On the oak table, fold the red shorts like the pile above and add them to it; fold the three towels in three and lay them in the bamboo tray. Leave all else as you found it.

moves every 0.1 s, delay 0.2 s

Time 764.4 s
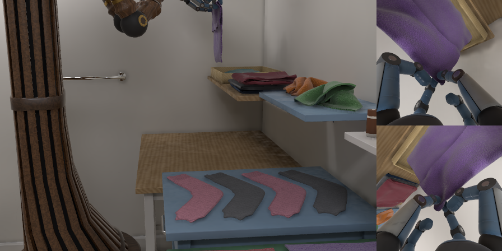C512 R533462766573567514566426507004t500492677i534500632m502516681r466500633e445486688 L529463823574567500433574493003t500505676i535500632m498483682r466500632e425480759

hold
hold
hold
hold
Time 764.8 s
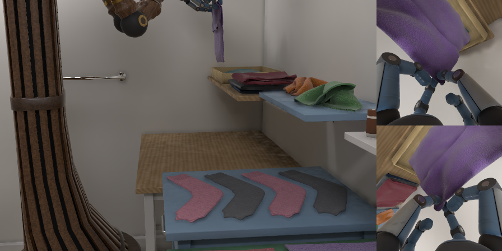C512 R533462766573567514566426507004t500492677i534500632m502516681r466500633e445486688 L529463823574567500433574493003t500505676i535500632m498483682r466500632e425480759

hold
hold
R501500499 L501499499
R503500499 L503500499
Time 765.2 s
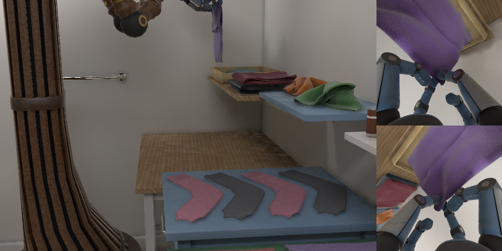C512 R533462766573567514566426507004t500492677i534500632m502516681r466500633e445486688 L529463823574567500433574493003t500505676i535500632m498483682r466500632e425480759

R506501500 L506502499
R508502500 L509503499
R510504500 L511503500
R512505501 L511504500
